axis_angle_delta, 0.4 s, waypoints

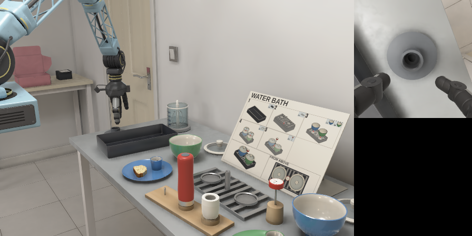R 630 406 93, 0 0 -100, 50 87 0, 71, tips 0 -48 176, 30 125 157, 0 46 178, -30 125 157. Camera -15 -1131 571, 52 81 -29, 84 -54 -2

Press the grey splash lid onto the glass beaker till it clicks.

position: -1.7 0.5 -1.5; rotation: -0.05 0.96 0.28 0.2; gripper: 7.1; thumb: 0.0 0.0 0.0; index: 0.0 0.0 0.0; middle: 0.0 0.0 0.0; ring: 0.0 0.1 0.0
